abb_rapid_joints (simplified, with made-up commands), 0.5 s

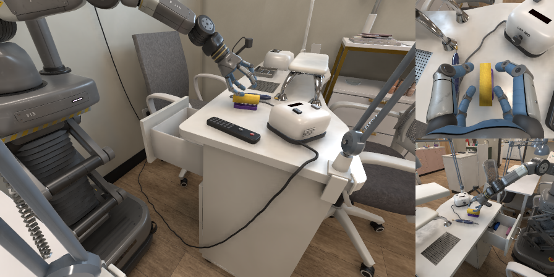R joints -48 69 49 -43 27 -158, 525 449 272, 66 26 -70, -30 -76 -57, 54, tips 0 -34 123, 33 0 123, 0 34 123, -34 0 123. Torso joints 157. Camera 712 -189 475, -39 74 -55, 88 48 2
MoveAbsJ [-47.7,68.6,48.5,-43.2,27.1,-158.0], v10, fine, tool0;
g_MoveTo 54.1;
Set_thumb [0.0,-33.7,122.8];
Set_index [33.3,0.0,123.5];
Set_middle [0.0,33.8,123.2];
Set_ring [-33.6,0.0,123.3];
Set_torso [156.5];

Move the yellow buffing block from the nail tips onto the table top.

MoveAbsJ [-46.7,75.7,39.2,-38.2,28.0,-163.8], v80, fine, tool0;
g_MoveTo 36.5;
Set_thumb [0.0,-24.7,122.4];
Set_index [23.8,0.0,123.5];
Set_middle [0.0,23.8,122.3];
Set_ring [-24.6,0.0,123.3];
